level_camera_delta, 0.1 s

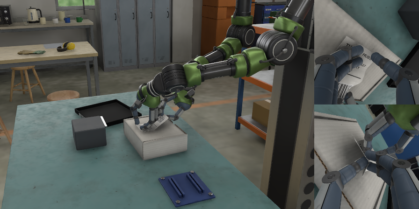R 15 462 1103, -70 30 -65, -56 -79 24, 0, tips 0 -5 144, 12 5 146, -12 5 145. L -64 478 1064, -27 95 17, -80 -31 51, 13, tips 0 16 145, 12 -14 145, -12 -13 146. Base. Camera 562, 0 36 93, 100 1 0

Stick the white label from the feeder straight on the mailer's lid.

R500500500t500505498i500496498m500496498 L500504500500500500502t500500500i500498501m500498501 B500500500
